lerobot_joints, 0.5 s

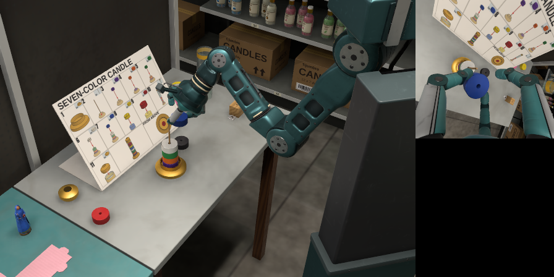R joints -40 19 113 33 -105 83, 423 343 228, 51 28 -81, 72 -65 23, 52, tips 0 -34 153, 27 16 152, -32 18 153. Torso joints 812. Base. Camera -740 526 1114, 74 -18 -64, -22 -98 1
{"j1.pos": -40.0, "j2.pos": 18.6, "j3.pos": 113.1, "j4.pos": 33.3, "j5.pos": -104.6, "j6.pos": 82.9, "grip.pos": 35, "thumb_x.pos": 0.0, "thumb_y.pos": -34.2, "thumb_z.pos": 152.6, "index_x.pos": 27.4, "index_y.pos": 15.8, "index_z.pos": 151.6, "middle_x.pos": -32.0, "middle_y.pos": 18.5, "middle_z.pos": 152.8, "t1.pos": 812.2, "forward.pos": 0.0, "left.pos": 0.0, "turn_left.pos": 0.0}

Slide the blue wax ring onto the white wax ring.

{"j1.pos": -42.1, "j2.pos": 23.7, "j3.pos": 103.6, "j4.pos": 31.5, "j5.pos": -101.7, "j6.pos": 82.0, "grip.pos": 20, "thumb_x.pos": 0.0, "thumb_y.pos": -23.1, "thumb_z.pos": 149.5, "index_x.pos": 18.6, "index_y.pos": 10.5, "index_z.pos": 148.4, "middle_x.pos": -18.1, "middle_y.pos": 11.5, "middle_z.pos": 148.5, "t1.pos": 812.2, "forward.pos": -0.1, "left.pos": 0.0, "turn_left.pos": 0.0}
